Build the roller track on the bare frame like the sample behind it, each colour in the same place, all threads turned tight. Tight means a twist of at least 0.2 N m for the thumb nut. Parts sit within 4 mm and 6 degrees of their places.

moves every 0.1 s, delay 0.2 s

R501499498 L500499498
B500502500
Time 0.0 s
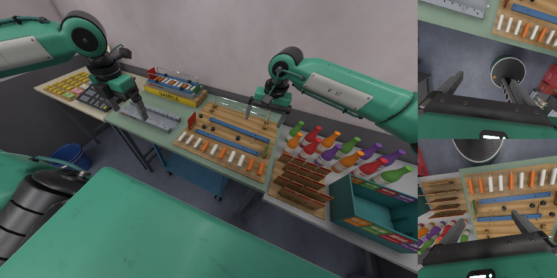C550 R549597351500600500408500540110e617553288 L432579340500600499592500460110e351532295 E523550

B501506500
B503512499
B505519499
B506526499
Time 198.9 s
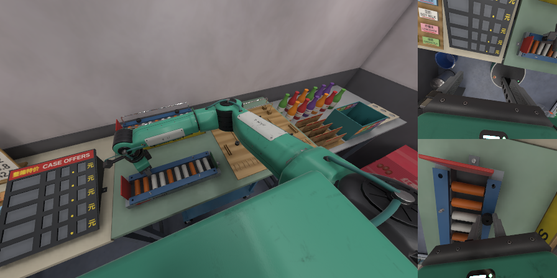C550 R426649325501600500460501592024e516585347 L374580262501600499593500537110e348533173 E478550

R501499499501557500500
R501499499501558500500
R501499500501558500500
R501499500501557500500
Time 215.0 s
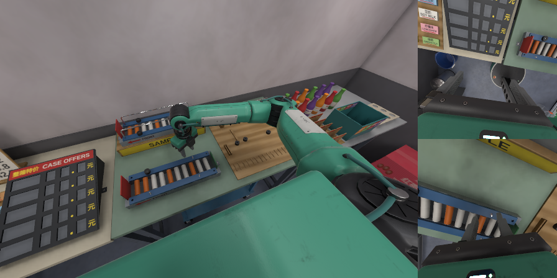C550 R474638346501600501559499581043e566585353 L373580261501600499593500537110e348534172 E478550

R529501511500482500500
R529501512500481500500
R530502512500481500500
R529503511499481500500
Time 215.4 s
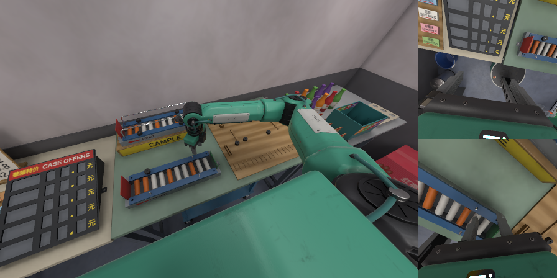C550 R485639351501600501535498593043e578583352 L373580262501600499593500537110e348534172 E478550

R529503511499481500500
R529503512500481500500
R529503512500481500500
R529504512500481500500
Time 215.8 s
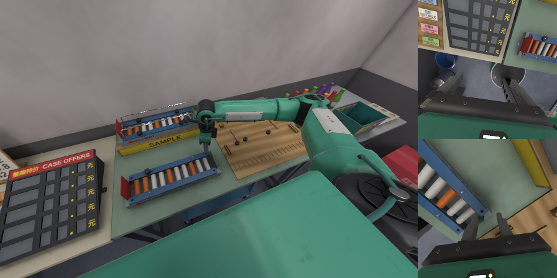C550 R497640356500600501508499600043e590580348 L373580262501600499593500537110e348534172 E478550

R529504511500481500500
R529504511500481500500
R529505511500481500500
R529505512500481500500
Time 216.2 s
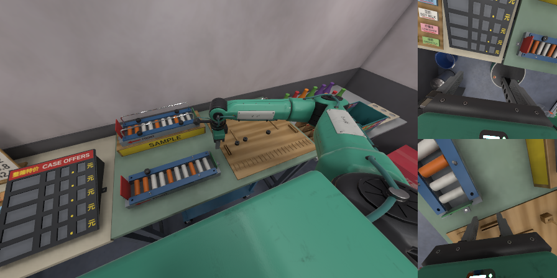C550 R509642361500600501480499598043e600578344 L373580262501600499593500537110e348534172 E478550

R529505512500481500500
R529506512500481500500
R528507512500481500500
R529506511500481500500
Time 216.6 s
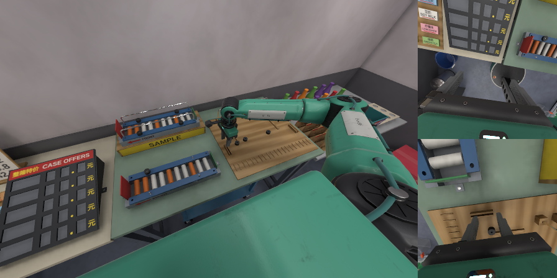C550 R521645366500600501454499589043e609576339 L373580262501600499593500537110e348534173 E478550

R528506511500481500500
R527507511500482500500e513493491
R522506509500486500500
R515502506500491500500
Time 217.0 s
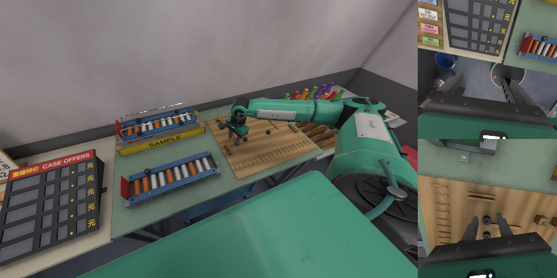C550 R533648371500600501432499573043e616574334 L373580262501600499593500537110e348534173 E478550

R507500502500495500500
hold
hold
hold
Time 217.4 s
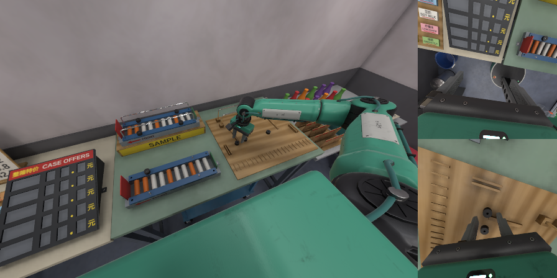C550 R536649373500600501425499566043e618573332 L373580262501600499593500537110e348533173 E478550

hold
hold
R500500499
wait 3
R500503499
R501508499
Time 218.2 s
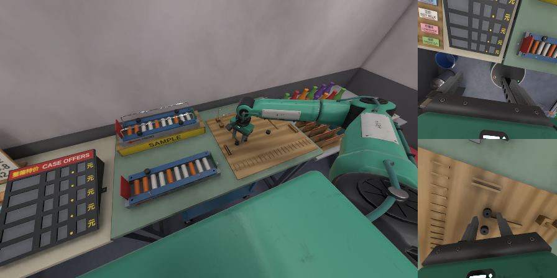C550 R536649373500600501425499567043e618573332 L373580262501600499593500537110e348533173 E478550

R501514500
R501516500
R501515499
R501511499
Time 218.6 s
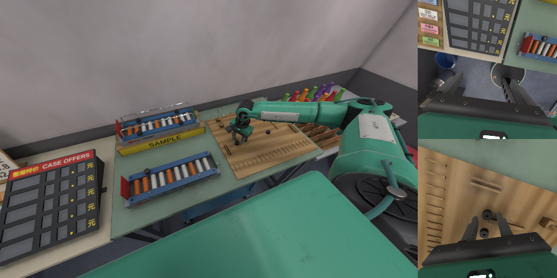C550 R536654373500600501425499567043e617575333 L373580262501600499593500537110e348533173 E478550

hold
R501501499
hold
hold
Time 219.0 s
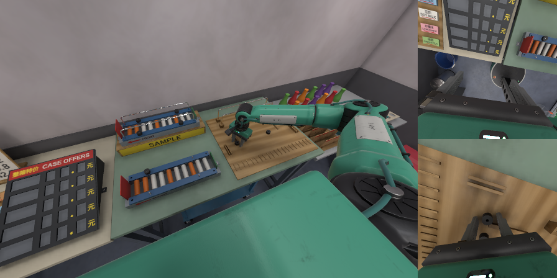C550 R537657373500600501425499567043e617576333 L373580262501600499593500537110e348533173 E478550

R500500499500500500472
hold
hold
hold
R501498500
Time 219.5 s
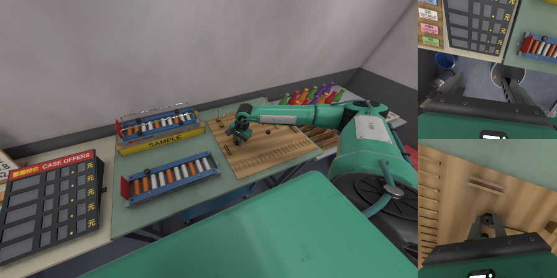C550 R536657373500600501425499567023e617576333 L373580262501600499593500537110e348533173 E478550

R500493499
R498486498500499500500
R491480493500494500500
R483478487500488500500
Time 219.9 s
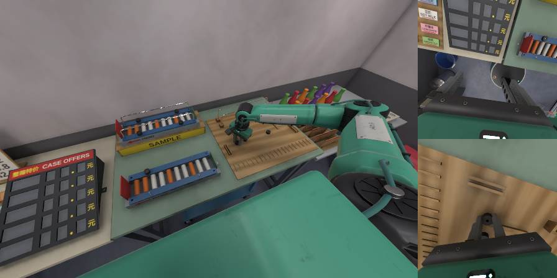C550 R536655373500600501425499566023e617575333 L373580262501600499593500537110e348533172 E478550

R476481482500484500500
R473487480500482500500
R472490479500481500500
R472491479500481500500
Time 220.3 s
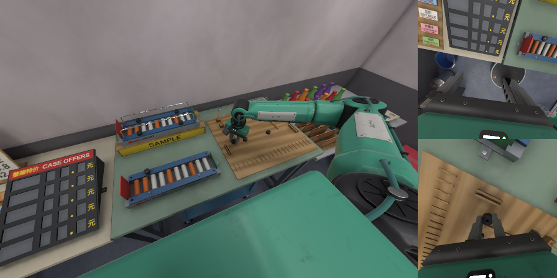C550 R527647366500600501413499549023e614575336 L373580262501600499593500537110e348533173 E478550

R472491479500481500500e480499514
R473492479500480500500
R473492479500480500500
R473493479499481500500
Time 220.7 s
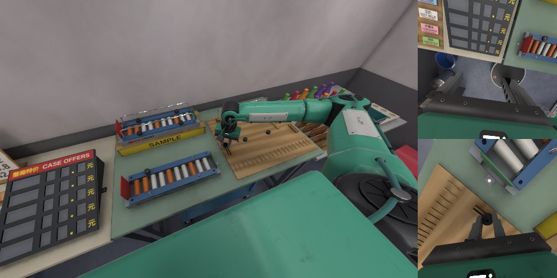C550 R515644358500600501403500522023e606575341 L373580262501600499593500537110e348534173 E478550

R472493479499481500500
R472493479500481500500
R472493479500481501500
R473494479500481501500
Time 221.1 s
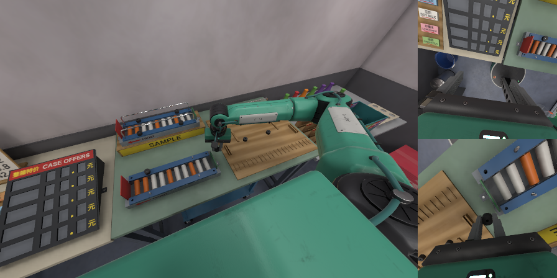C550 R503642349500600500400500494023e596576347 L373580262501600499593500537110e348534173 E478550

R473494479500481500500
R473495479500481500500
R473495479500481500500e468497511
R473496479500481500500
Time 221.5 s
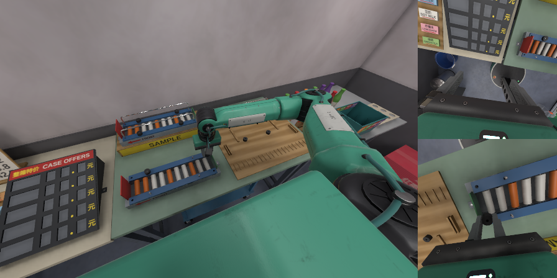C550 R491639341500600500406500467023e583577351 L373580262501600499593500537110e348534173 E478550

R473496479500481500500
R473497479500481500500
R473496480500481501500
R473497480500481501500
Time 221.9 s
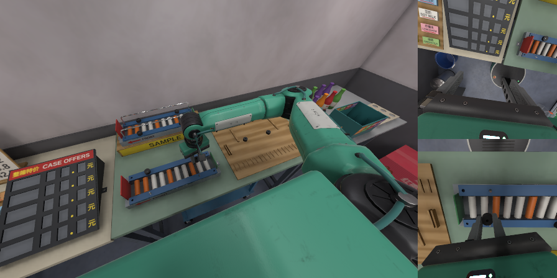C550 R479638332500600500419500442023e569576355 L373580262501600499593500537110e348534173 E478550

R473497479500481501500
R473498479500481500500
R473498479500481500500
R474499480500481500500
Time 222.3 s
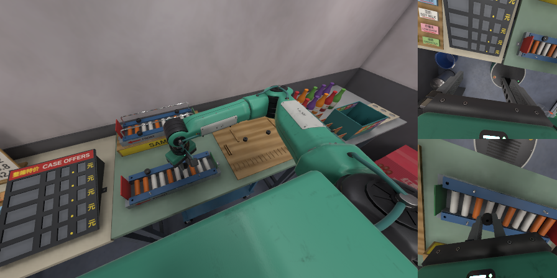C550 R467637324500600500438500422023e554577356 L373580262501600499593500537110e348534173 E478550

R477499482500483500500
R480500484500485501500
R480500484500485501500
R478500483500484500500
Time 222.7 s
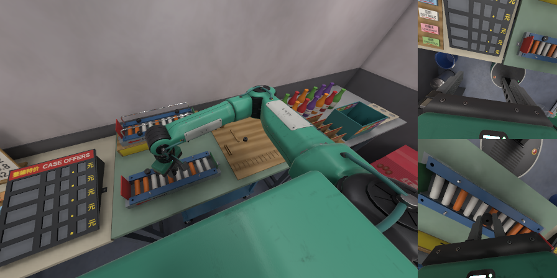C550 R457637316500600501460500409023e541576356 L374580262501600499593500537110e348533173 E478550

R475500481500483500500
R473500480500482500500
R473501479500481501500
R474503479500481501500
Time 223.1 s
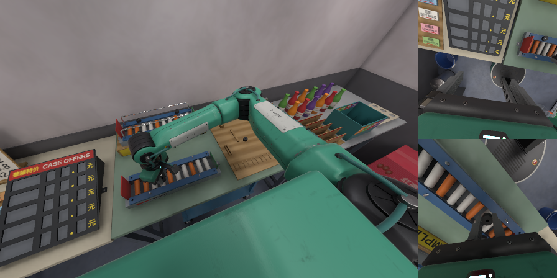C550 R446638309500600500483500401023e528576353 L373580262501600499593500537110e348533173 E478550

R478508482500483501500
R482512486500487500500
R490514492500492500500
R497514496
